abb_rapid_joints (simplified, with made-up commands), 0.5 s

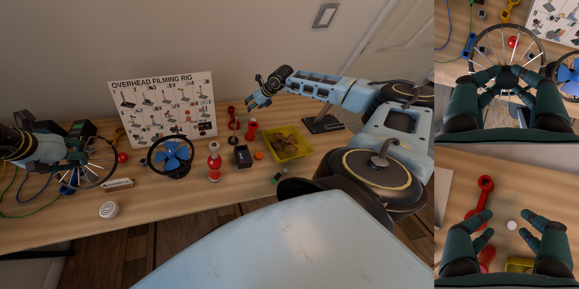R joints 76 86 -89 95 -102 51 -69, 517 -500 913, 46 -6 -89, -13 -99 0, 44, tips 18 -30 131, 19 31 131, -19 30 131, -19 -31 132. L joints 84 57 -72 118 -106 90 -36, 497 196 1038, 37 -3 -93, -10 -100 0, 13, tips 20 14 129, 19 -15 130, -19 -16 130, -19 16 130. Torso joints 700. Base. Head -31 54. Camera 115 -39 1390, 50 -30 -81, -52 -85 0
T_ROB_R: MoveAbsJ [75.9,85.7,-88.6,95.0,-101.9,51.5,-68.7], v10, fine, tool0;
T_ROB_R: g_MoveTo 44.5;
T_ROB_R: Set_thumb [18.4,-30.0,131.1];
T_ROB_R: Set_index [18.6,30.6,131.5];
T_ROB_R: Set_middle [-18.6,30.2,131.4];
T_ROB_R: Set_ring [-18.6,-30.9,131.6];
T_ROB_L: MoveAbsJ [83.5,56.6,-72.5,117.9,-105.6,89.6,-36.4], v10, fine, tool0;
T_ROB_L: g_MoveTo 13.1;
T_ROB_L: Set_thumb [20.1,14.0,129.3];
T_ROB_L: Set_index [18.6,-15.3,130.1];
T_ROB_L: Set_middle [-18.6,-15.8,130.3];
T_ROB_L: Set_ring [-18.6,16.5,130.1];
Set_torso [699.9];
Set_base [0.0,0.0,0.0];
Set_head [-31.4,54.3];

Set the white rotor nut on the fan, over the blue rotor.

T_ROB_R: MoveAbsJ [71.7,83.5,-90.8,90.5,-104.1,45.0,-65.8], v100, fine, tool0;
T_ROB_R: g_MoveTo 44.2;
T_ROB_R: Set_thumb [18.4,-29.9,131.1];
T_ROB_R: Set_index [18.6,30.8,131.4];
T_ROB_R: Set_middle [-18.6,30.8,131.0];
T_ROB_R: Set_ring [-18.6,-30.6,131.6];
T_ROB_L: MoveAbsJ [83.5,56.6,-72.5,117.9,-105.6,89.6,-36.3], v10, fine, tool0;
T_ROB_L: g_MoveTo 0.0;
T_ROB_L: Set_thumb [18.1,-7.4,118.8];
T_ROB_L: Set_index [18.6,18.5,109.1];
T_ROB_L: Set_middle [-18.6,19.1,108.4];
T_ROB_L: Set_ring [-18.6,-18.4,109.2];
Set_base [0.0,-0.2,0.0];
